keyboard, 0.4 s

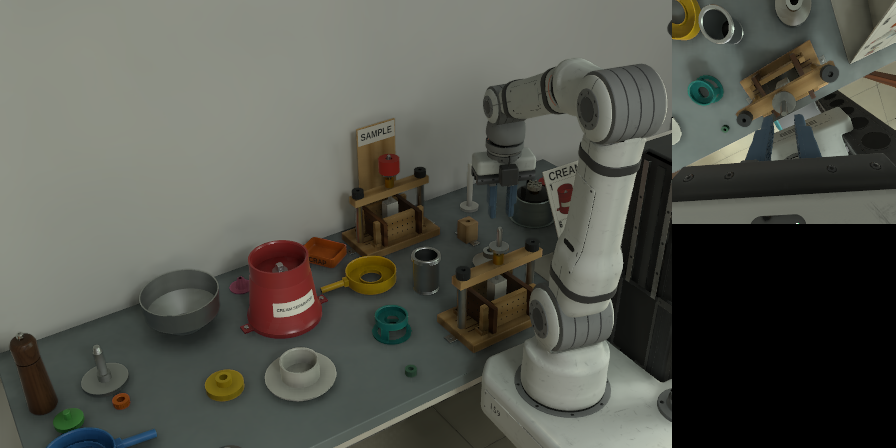R 275 796 1333, 0 100 0, 99 0 10, 24. Base. Camera 1065, -3 52 85, 100 6 0

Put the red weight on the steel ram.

> r1 B -2 0 0.0
